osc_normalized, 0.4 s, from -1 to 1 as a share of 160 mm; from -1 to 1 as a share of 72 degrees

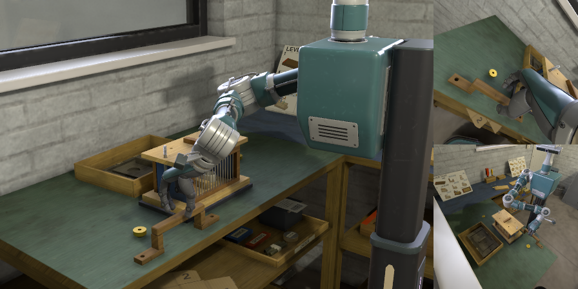R 368 186 931, 3 -1 -100, 99 -10 3, 40, tips 15 18 124, 24 73 126, 6 73 126, -10 40 66, -21 39 60. Base. Camera -316 1100 1486, 50 -80 -33, -85 -53 -1

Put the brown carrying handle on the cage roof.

[-0.003, 0.000, -0.082, 0.000, 0.000, 0.000, 0.35, -0.002, 0.028, -0.006, 0.000, -0.024, -0.006, 0.000, -0.017, -0.006, -0.006, -0.001, 0.000, 0.000, 0.000, 0.000, 0.000, 0.000, 0.000]
